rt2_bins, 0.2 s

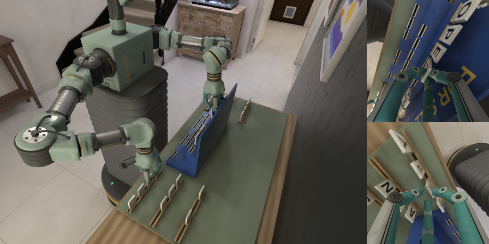R 389 -330 87, 6 0 -100, -50 87 -3, 20, tips 0 -19 147, 16 9 146, -16 9 147. L 490 46 214, 14 1 -99, 50 86 7, 2, tips 0 8 146, 10 -7 147, -6 -3 146. Base. Camera 704 -700 804, -33 67 -67, 88 48 4

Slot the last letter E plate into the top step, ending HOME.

0 128 129 124 128 128 128 218 128 128 128 128 128 128 128 128 128 128 127 125 132 128 121 255 128 128 128 128 128 128 128 128 128 128 128 128
